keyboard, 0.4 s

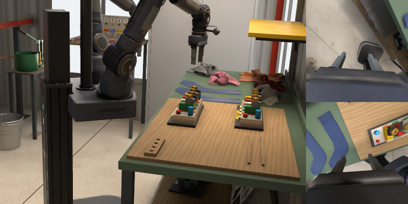R 220 355 2006, 0 100 0, -48 0 -88, 70. L -81 394 2389, 0 100 0, 54 0 -84, 70. Base. Camera 562, 1 27 96, 100 -4 0

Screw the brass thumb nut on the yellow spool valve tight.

R> d3 r5 w22 q13
